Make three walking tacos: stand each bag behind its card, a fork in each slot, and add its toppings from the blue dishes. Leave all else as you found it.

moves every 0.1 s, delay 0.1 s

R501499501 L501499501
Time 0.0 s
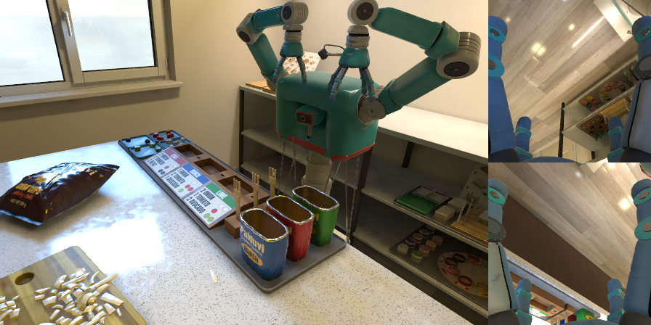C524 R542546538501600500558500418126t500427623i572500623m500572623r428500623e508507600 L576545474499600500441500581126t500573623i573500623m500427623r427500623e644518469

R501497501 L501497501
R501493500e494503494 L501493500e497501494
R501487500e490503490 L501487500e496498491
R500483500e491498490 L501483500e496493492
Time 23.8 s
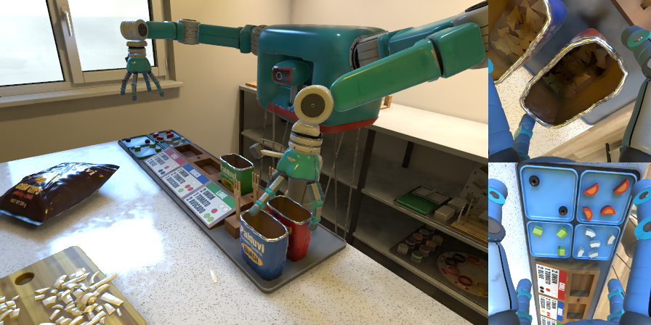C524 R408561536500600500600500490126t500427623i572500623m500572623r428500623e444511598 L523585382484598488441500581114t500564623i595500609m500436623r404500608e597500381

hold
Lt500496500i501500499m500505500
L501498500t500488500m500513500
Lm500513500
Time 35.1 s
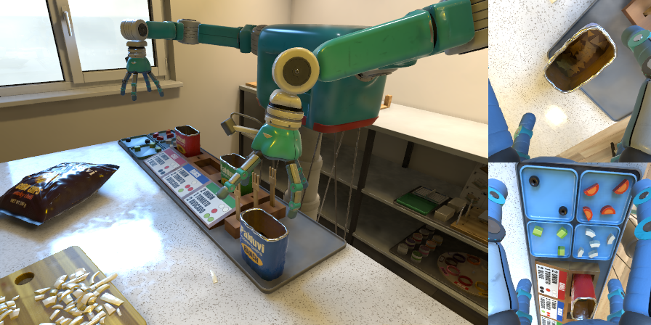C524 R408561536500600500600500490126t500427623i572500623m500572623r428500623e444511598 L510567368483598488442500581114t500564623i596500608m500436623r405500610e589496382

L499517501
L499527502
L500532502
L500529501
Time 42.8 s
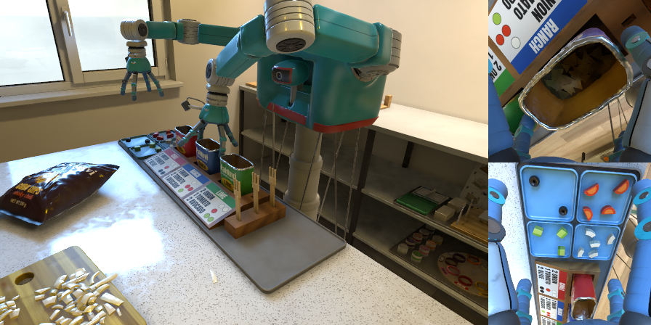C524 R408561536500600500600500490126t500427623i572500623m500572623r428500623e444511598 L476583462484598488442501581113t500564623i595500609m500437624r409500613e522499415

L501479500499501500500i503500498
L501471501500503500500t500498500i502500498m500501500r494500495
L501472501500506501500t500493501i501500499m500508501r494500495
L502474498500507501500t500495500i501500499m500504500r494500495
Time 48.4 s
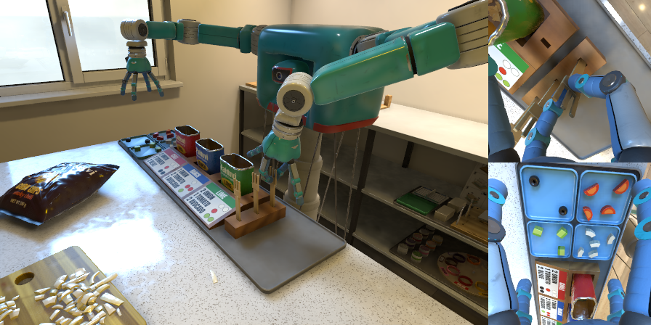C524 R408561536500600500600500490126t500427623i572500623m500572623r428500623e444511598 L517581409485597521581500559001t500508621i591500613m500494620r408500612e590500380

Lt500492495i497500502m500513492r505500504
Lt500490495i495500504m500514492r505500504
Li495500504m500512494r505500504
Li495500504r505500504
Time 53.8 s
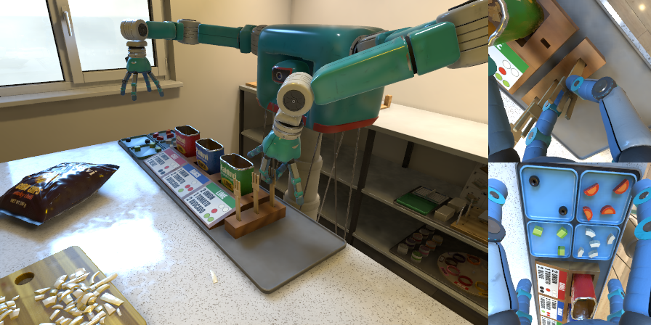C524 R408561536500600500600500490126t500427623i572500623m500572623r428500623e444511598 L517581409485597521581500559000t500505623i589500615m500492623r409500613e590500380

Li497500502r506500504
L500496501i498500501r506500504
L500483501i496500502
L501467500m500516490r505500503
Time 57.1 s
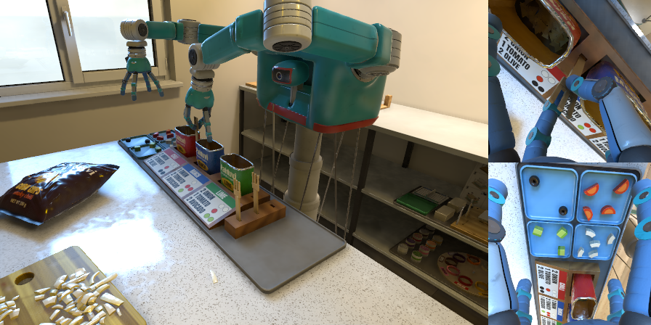C524 R408561536500600500600500490126t500427623i572500623m500572623r428500623e444511598 L464572478482596520581503558000t500505623i576500621m500492623r418500619e521499417

L502504501
L502504500
L501504500e499499502
L501503501
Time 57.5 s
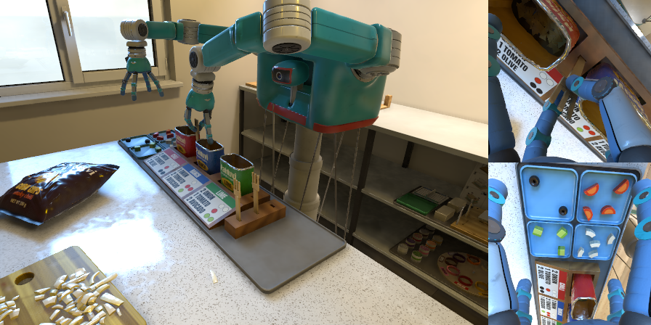C524 R408561536500600500600500490126t500427623i572500623m500572623r428500623e444511598 L465574478482596520581503558000t500505623i576500621m500492623r418500619e521500416

L501503501
L501504501
L501504500
L501503500
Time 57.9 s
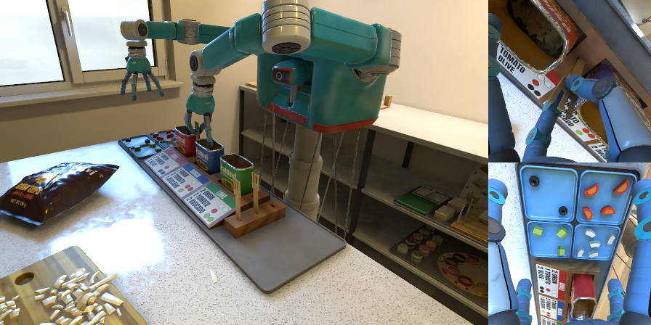C524 R408561536500600500600500490126t500427623i572500623m500572623r428500623e444511598 L465577478482596520581503558000t500505623i576500621m500492623r417500619e521500417

L501503500
L501504501
L501504501
L501503501t500492495i499500500m500513492
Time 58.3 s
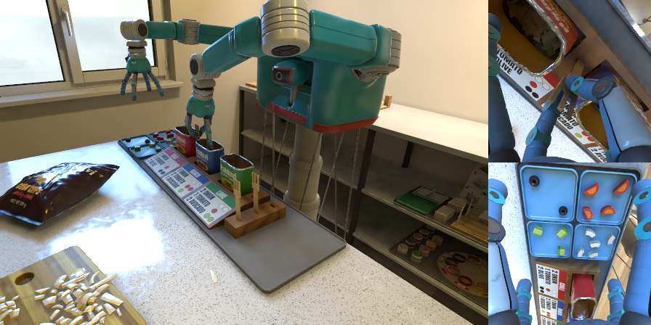C524 R408561536500600500600500490126t500427623i572500623m500572623r428500623e444511598 L465579478482597519581503558000t500505623i576500621m500492623r417500619e520501417

L500501500t500497498i499500500m500505497r499500500
Lt500501500i501500500m500499500
Lt500502500i501500500m500498500
Lt500503500m500497500
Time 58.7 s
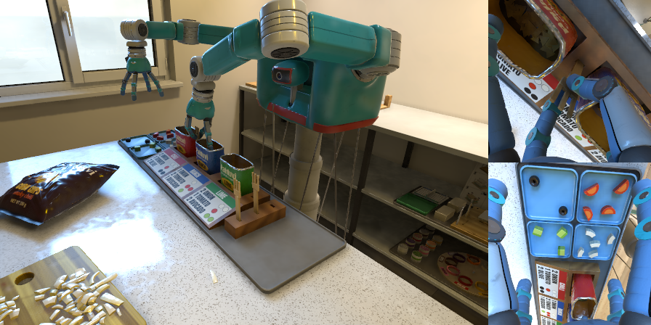C524 R408561536500600500600500490126t500427623i572500623m500572623r428500623e444511598 L465580478482596519581503558001t500506623i575500621m500492623r417500619e520502417

Lt500504500m500496500r501500501
Lt500509500i509500495m500492500r494500496
Li512500493m500494500r491500494
Lt500506500i512500493r493500495
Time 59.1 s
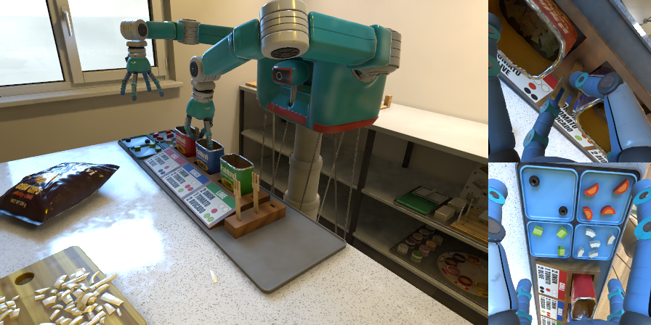C524 R408561536500600500600500490126t500427623i572500623m500572623r428500623e444511598 L465580478482596520581503558010t500511623i577500621m500487623r416500618e520502417

Li510500493r495500496
Li508500494r497500497
Li507500495r497500497
Lr496500497
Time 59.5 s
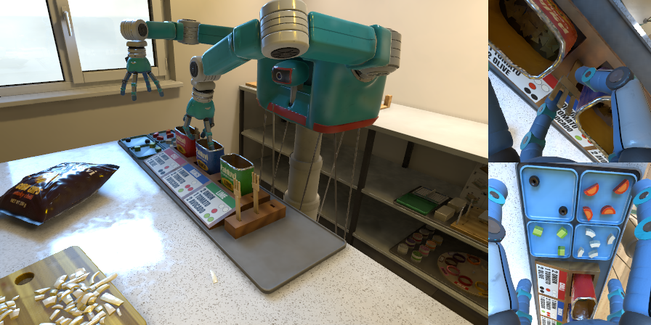C524 R408561536500600500600500490126t500427623i572500623m500572623r428500623e444511598 L465580478482596520581503558019t500516623i591500613m500483623r410500614e520502417

Li503500498r496500497
Lr496500496
L501497501r497500497
L501484501r497500497
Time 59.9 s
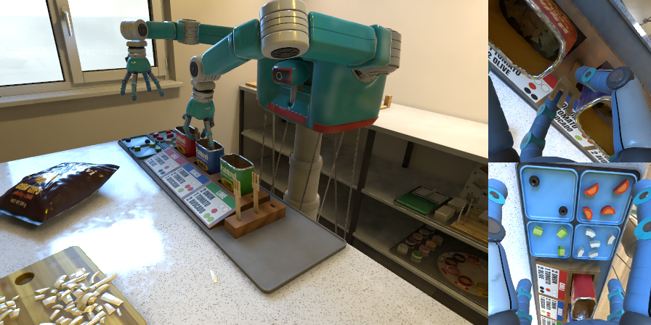C524 R408561536500600500600500490126t500427623i572500623m500572623r428500623e444511598 L465580478482596520581503558020t500517623i596500609m500483623r408500612e520502417

L502468500r494500495
L505459493r493500494
L510459485500500499500r494500495
L516472471r498500498
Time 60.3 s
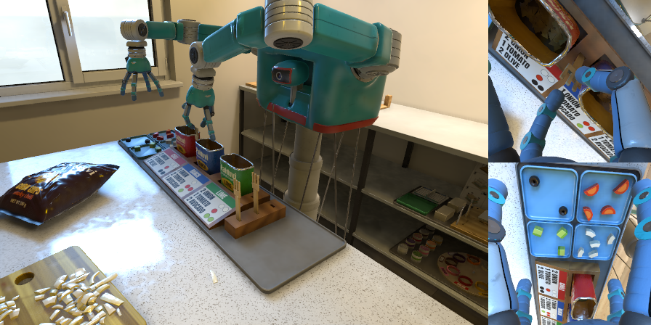C524 R408562536500600500600500490126t500427623i572500623m500572623r428500623e444511598 L466569477482596520581503558020t500517623i596500609m500483623r406500610e523496415

L522489459
L525498454e534497466
L526499453501500499500e536499468
L526499454e538501470
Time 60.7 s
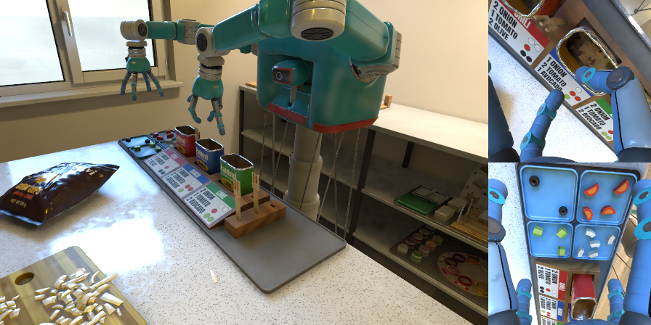C524 R408562536500600500600500490126t500427623i572500623m500572623r428500623e444511598 L474562461483597520581503558020t500517623i596500609m500483623r404500609e535492403

L525499454e539502473
L525499454e539502477
L525499454
L525499454500499499500t500499500m500501500
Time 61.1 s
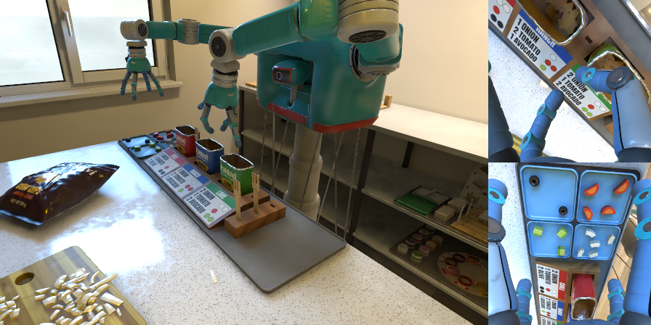C524 R408561536500600500600500490126t500427623i572500623m500572623r428500623e444511598 L484562440483596521581502558020t500517623i596500609m500483623r404500608e552493390

L525498454
L525498454
L524499454500500499500
L525501454e534501495
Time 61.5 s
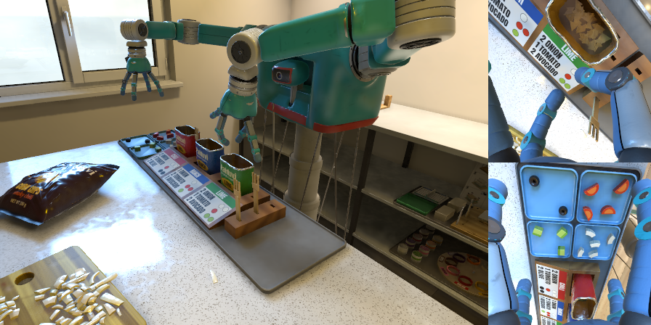C524 R408561536500600500600500490126t500427623i572500623m500572623r428500623e444511598 L495562419484597521581501559018t500516623i596500609m500484623r404500608e570495383

L524503455
L519509464
L514516474
L508513486
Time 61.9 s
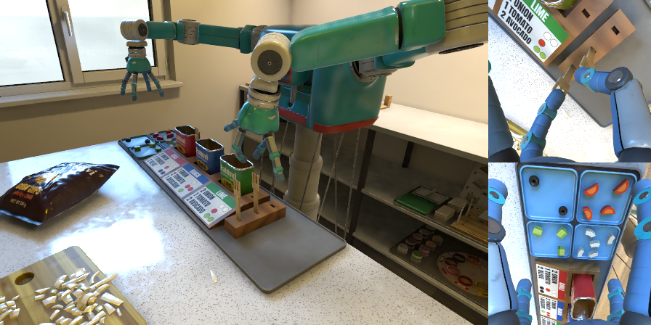C524 R408561536500600500600500490126t500427623i572500623m500572623r428500623e444511598 L504564400485597521581500559018t500516623i596500609m500484623r404500608e583496381

hold
L501499501500499500500
hold
L501499502
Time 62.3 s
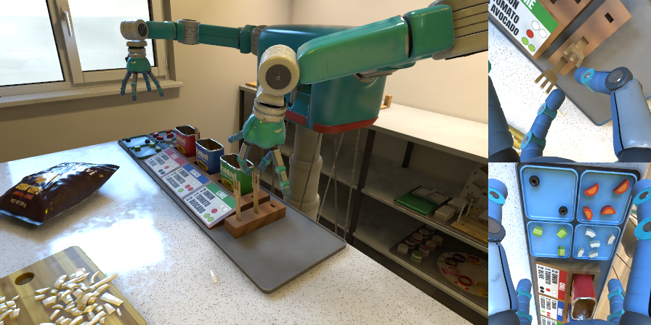C524 R408561536500600500600500490126t500427623i572500623m500572623r428500623e444511598 L506568396485597521581500559018t500516623i596500609m500484623r404500608e585498381

L501505509
L501513518501500500500
L501518516
L501520506
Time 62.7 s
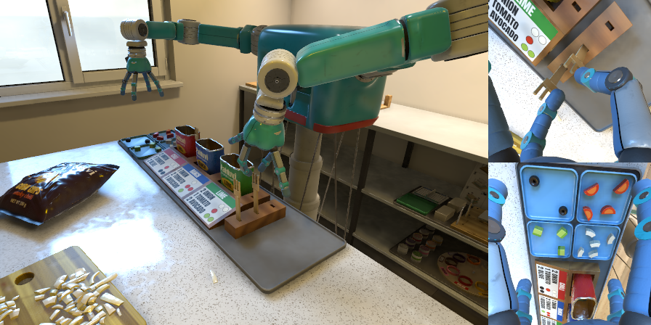C524 R408561536500600500600500490126t500427623i572500623m500572623r428500623e444511598 L506571400485597521580500559018t500516623i596500609m500484623r404500608e584499381

L501520501
L501518500
L501510501
L501503501
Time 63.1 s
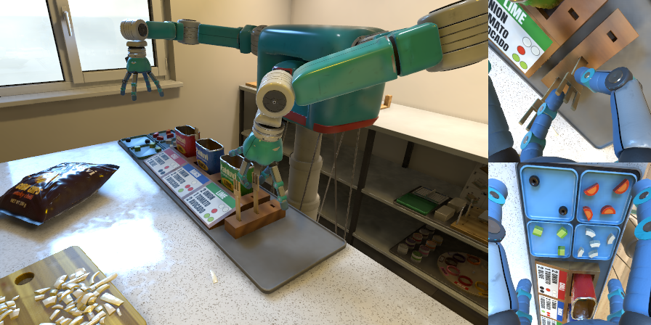C524 R408561536500600500600500490126t500427623i572500623m500572623r428500623e444511598 L506580402485596522580499559018t500516623i596500609m500484623r404500608e582502380

hold
Lt500497500m500502500
Lt500495500m500504500
Lt500495500
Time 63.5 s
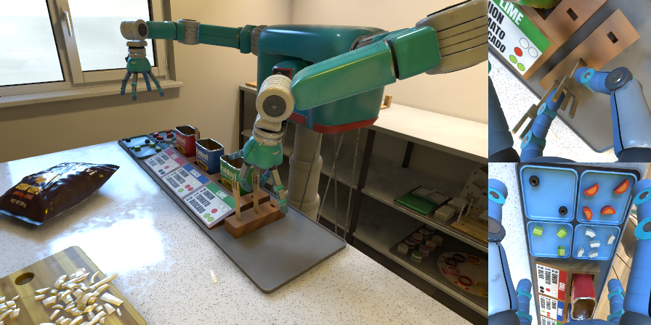C524 R408561536500600500600500490126t500427623i572500623m500572623r428500623e444511598 L506581402485596522580499559017t500515623i596500609m500484623r404500608e582503380

Lt500495500m500504500
Lt500495500m500504500
Lt500495500m500504500
Lt500495500m500505500
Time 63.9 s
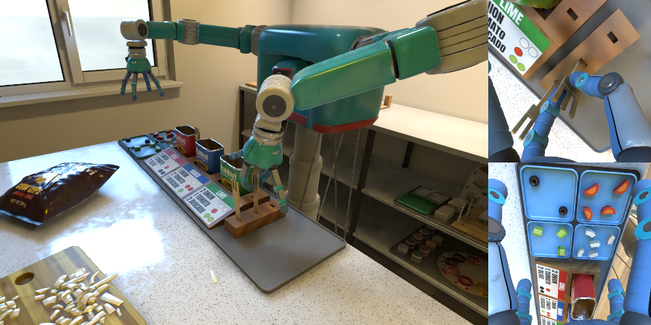C524 R408561536500600500600500490126t500427623i572500623m500572623r428500623e444511598 L506581402485596522580499559006t500509623i596500609m500489623r404500608e582503380

Lt500495500m500505500
Lt500498499m500503499
Lt500494496i499500501m500509494r502500502
Lt500491493i496500503m500515490r505500504
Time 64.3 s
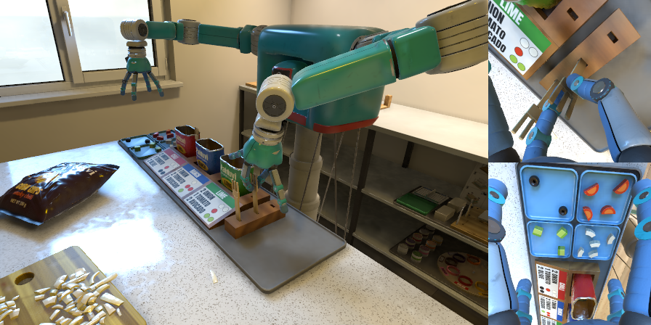C524 R408561536500600500600500490126t500427623i572500623m500572623r428500623e444511598 L506581402485596522580499559001t500505624i596500609m500491624r404500608e582503380

Lt500489492i493500505m500516489
Lt500489493m500516490r505500504
Li495500504r505500504
Li494500504r505500504
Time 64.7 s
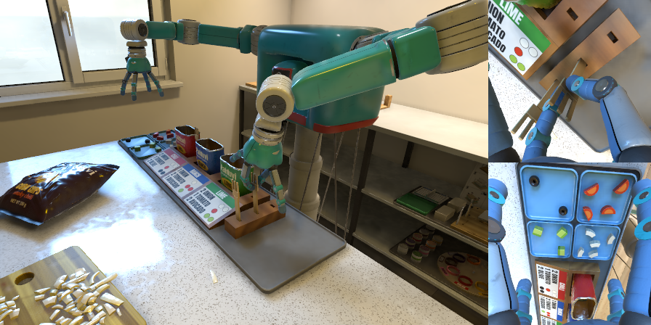C524 R408561536500600500600500490126t500427623i572500623m500572623r428500623e444511598 L506581402485596522580499559000t500505622i590500613m500492622r408500612e582503380

Lr506500504
Li494500504r506500504
L501497500i494500503r506500504
L501484500i494500503r506500503e501490502
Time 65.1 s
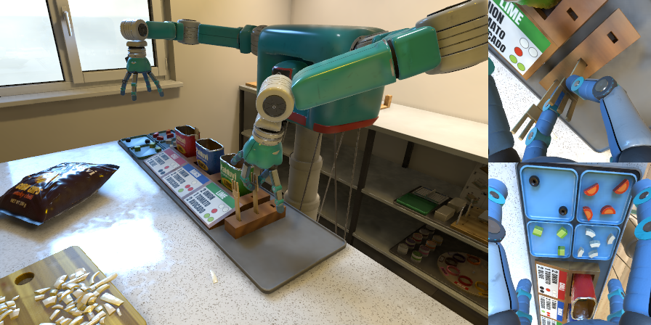C524 R408561536500600500600500490126t500427623i572500623m500572623r428500623e444511598 L506581402485596522580499559000t500505622i584500617m500492622r415500617e582503380

L501468500i494500503
L501455501i495500503
L500448502r504500502
L497449509
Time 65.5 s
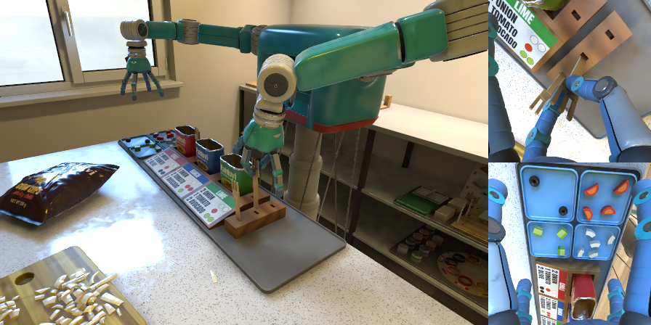C524 R408561536500600500600500490126t500427623i572500623m500572623r428500623e444511598 L506569402485596522580500559000t500505622i578500621m500492622r421500620e584497381

L492454518499500500500
L486470532499500501500
L481486543e474489505
L479496549499500501500
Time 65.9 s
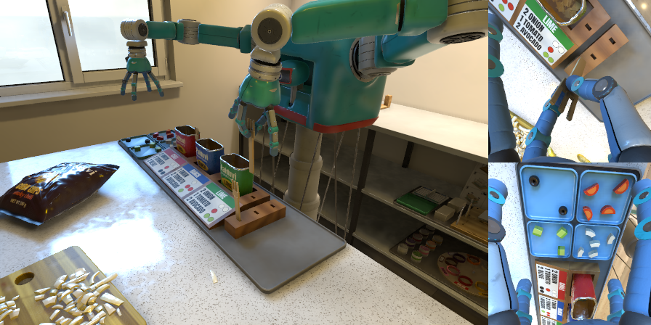C524 R408561536500600500600500490126t500427623i572500623m500572623r428500623e444511598 L503551410484596521580501559000t500505622i576500622m500492622r424500622e582492383

L479498550
L479499550499500502500
L479500549e460493514
L480507546499500502500e460495516
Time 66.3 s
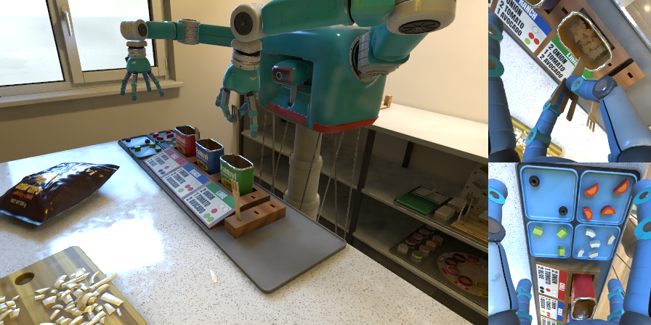C524 R408562536500600500600500490126t500427623i572500623m500572623r428500623e444511598 L493550431483597519580502559000t500505622i576500622m500492622r424500622e566488387

L482517541e461502516
L489531528e470512510
L496543512e480519503
L501540503e489518499
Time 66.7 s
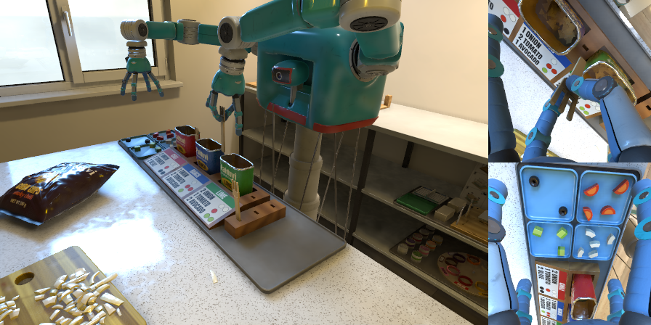C524 R408562536500600500600500490126t500427623i572500623m500572623r428500623e444511598 L486558449481597518580504559000t500505622i576500622m500492622r424500622e550489393

L502529500
L501515500
hold
L501499500
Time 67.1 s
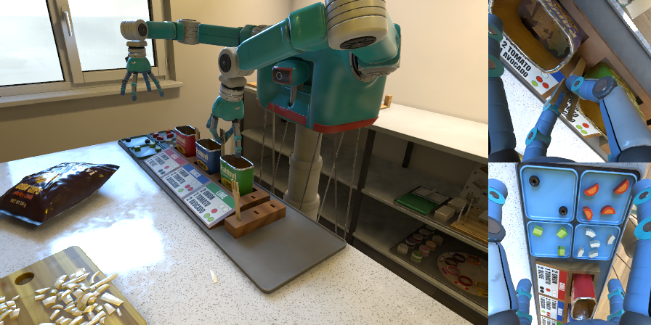C524 R408561536500600500600500490126t500427623i572500623m500572623r428500623e444511598 L486572449481596519580504559000t500505622i576500622m500492622r424500622e546495393

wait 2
L501500501
L500503500
L501504500
L501504500
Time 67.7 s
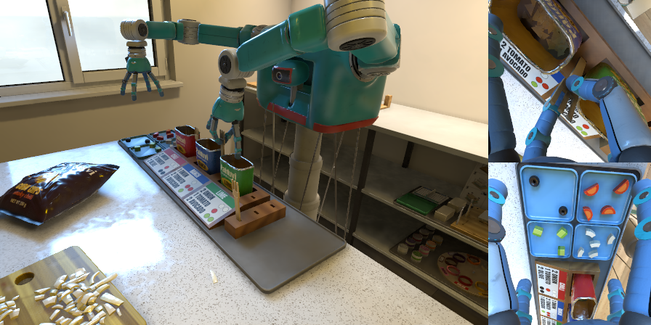C524 R408561536500600500600500490126t500427623i572500623m500572623r428500623e444511598 L486573449481596518580504559000t500505622i576500622m500492622r424500622e546496393

L501504501
L501504501
L501504501
L501503500
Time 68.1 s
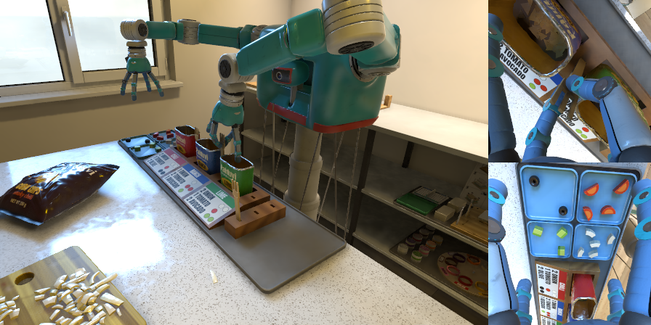C524 R408561536500600500600500490126t500427623i572500623m500572623r428500623e444511598 L486576449481596518580504559000t500505622i576500622m500492622r424500622e545497393

L501503500
L501504500
L501504501
L500503501
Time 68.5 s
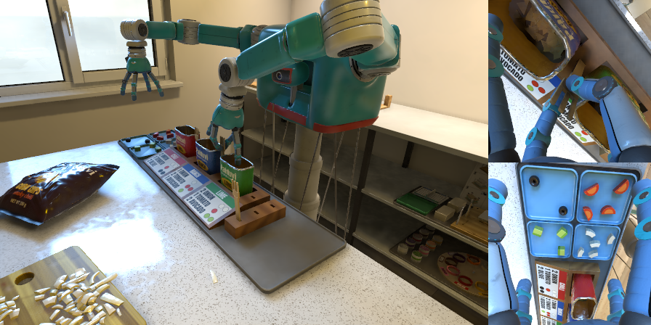C524 R408561536500600500600500490126t500427623i572500623m500572623r428500623e444511598 L486578449481596518580504559000t500505622i576500622m500492622r424500622e545499393

L500503500
L501503500t500492495m500513492r501500500
L501502501t500497498m500505497
L501500501t500501500m500499500r499500500
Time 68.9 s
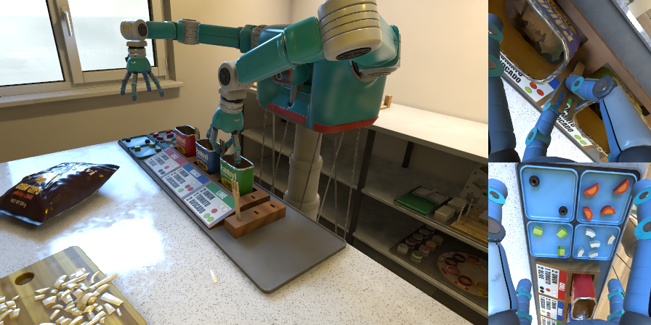C524 R408561536500600500600500490126t500427623i572500623m500572623r428500623e444511598 L485580449481596518580504559000t500505622i576500622m500492622r424500622e544500393

Lt500502500m500498500r499500500
Lt500503500m500497500
Lt500504500m500496500
Lt500509500i509500495m500492500r491500495
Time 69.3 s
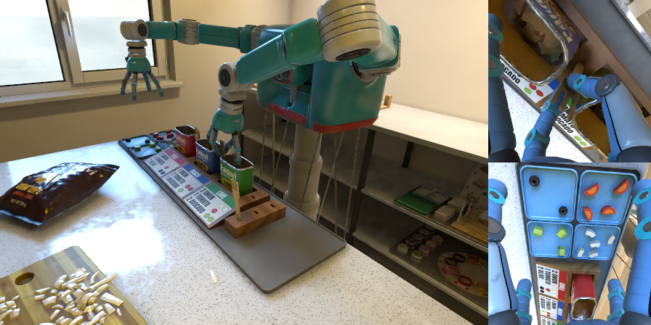C524 R408561536500600500600500490126t500427623i572500623m500572623r428500623e444511598 L486580449481596518580504559003t500507623i576500622m500490623r424500622e544500393

Li512500493m500494500r488500493
Li512500493r489500493
Li511500493r489500493
Li510500492r490500493
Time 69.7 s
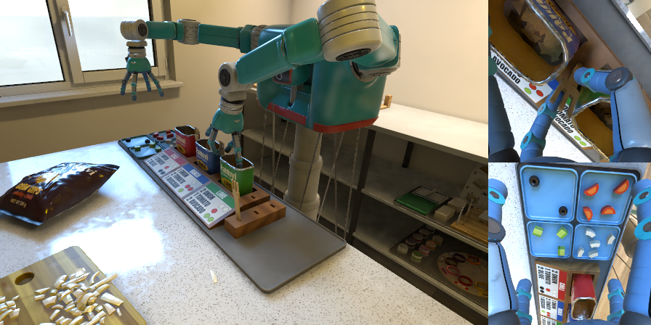C524 R408561536500600500600500490126t500427623i572500623m500572623r428500623e444511598 L486580449481596518580504559018t500516623i585500617m500484622r414500616e544500393

hold
Li504500496r496500496
Li502500498
Li504500496r497500497
